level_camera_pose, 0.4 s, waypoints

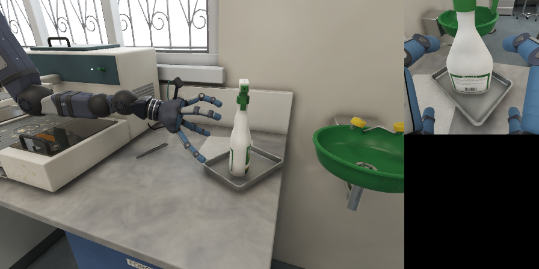R 24 242 585, 96 24 -10, -25 72 -64, 149, tips 0 -63 146, 62 0 147, 0 103 138, -103 0 137. Base. Camera 392, -1 42 91, 100 2 0
R506560396596524490475572436149t500500500i500500500m500500500r500500500 B500500500

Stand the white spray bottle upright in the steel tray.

R498556397593536490466569436150
